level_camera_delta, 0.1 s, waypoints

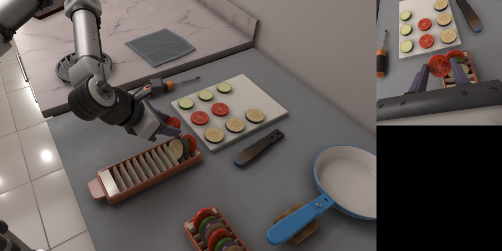R -29 506 462, 60 71 37, 53 0 -85, 45. Base. Camera 593, 2 74 67, 100 -3 0

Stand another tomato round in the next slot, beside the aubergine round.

R507503485505500492499 B500500500
